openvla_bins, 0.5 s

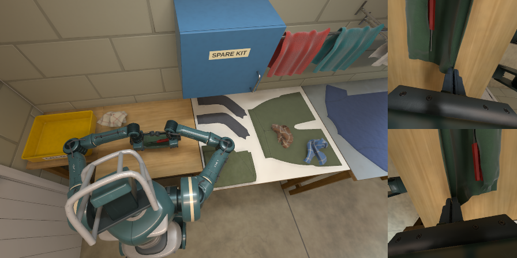R -123 102 1082, -2 53 85, -18 -83 52, 2. L -316 119 1067, -4 54 84, 11 84 -53, 2. Base. Camera 1080, 2 -49 -87

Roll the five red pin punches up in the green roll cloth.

122 67 140 102 130 126 0 123 66 139 102 131 126 0 128 128 128
